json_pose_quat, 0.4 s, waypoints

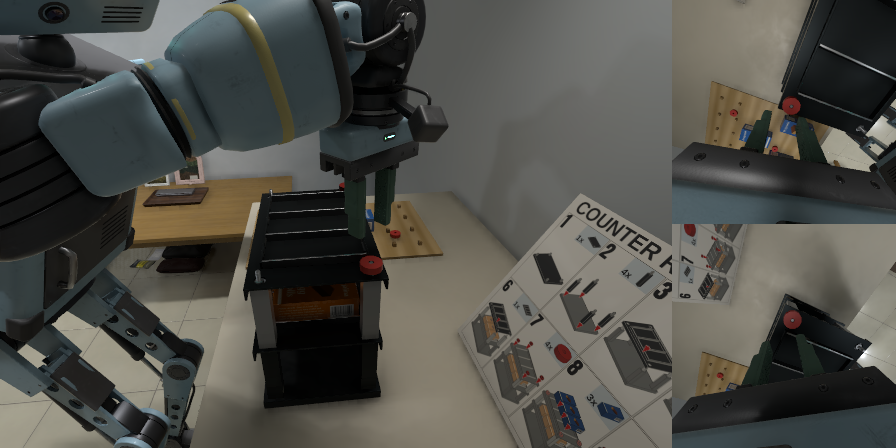R 612 -205 1101, 0 0 -100, -69 -72 -1, 35. L 579 22 1096, 1 0 -100, -96 -30 -1, 35. Base. Camera 602 -588 1307, -7 87 -48, 100 7 -2
{"right": {"position": [0.612, -0.205, 1.101], "rotation": [0.003, -0.929, 0.371, -0.001], "gripper": 0.035}, "left": {"position": [0.579, 0.022, 1.096], "rotation": [0.004, -0.805, 0.593, -0.001], "gripper": 0.035}, "base": [0.000, 0.000, 0.000]}

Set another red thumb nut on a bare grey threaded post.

{"right": {"position": [0.607, -0.165, 1.098], "rotation": [0.003, -0.986, 0.164, 0.000]}, "left": {"position": [0.595, 0.073, 1.067], "rotation": [0.003, -0.838, 0.546, -0.001]}}
